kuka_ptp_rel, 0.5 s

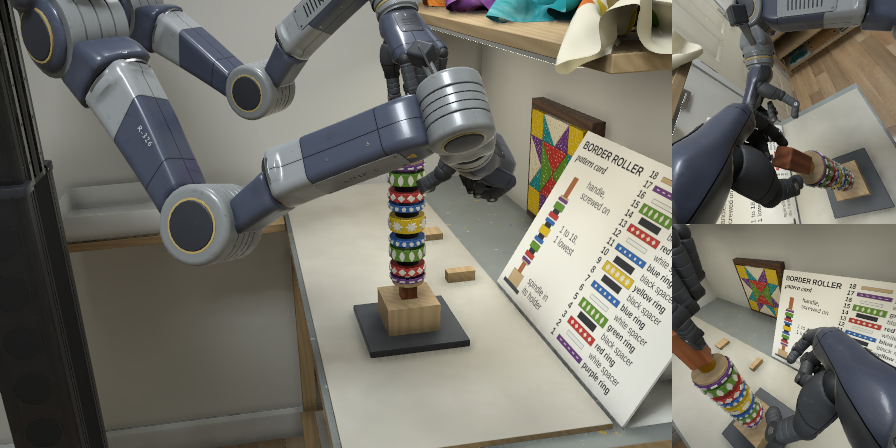R joints 45 49 -23 66 75 -99 -11, 538 -281 270, -24 67 -70, 94 34 0, 38, tips 15 10 114, 15 83 115, 6 43 74, -10 40 66, -22 39 59. L joints -35 68 1 59 25 -99 -35, 498 -187 348, 0 0 -100, -18 98 0, 24, tips 15 -20 124, 15 -73 126, 7 -43 67, -10 -42 58, -22 -41 53. Torso joints 648. Base. Camera 290 -1111 544, 10 93 -35, 99 -13 -5

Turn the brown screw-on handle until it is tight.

R: PTP_REL {A1 -0.04, A2 0.04, A3 -0.01, A4 -0.11, A5 -0.01, A6 0.04, A7 -0.04}
L: PTP_REL {A1 -8.02, A2 -3.67, A3 -6.25, A4 8.63, A5 -32.44, A6 -0.97, A7 51.59}
L: GRIP(24.0)
L: SET_middle({middle_x 0.3, middle_y -0.6, middle_z 3.7})
L: SET_ring({ring_x 0.1, ring_y 0.1, ring_z 6.3})
L: SET_little({little_x 0.5, little_y 1.0, little_z 4.6})
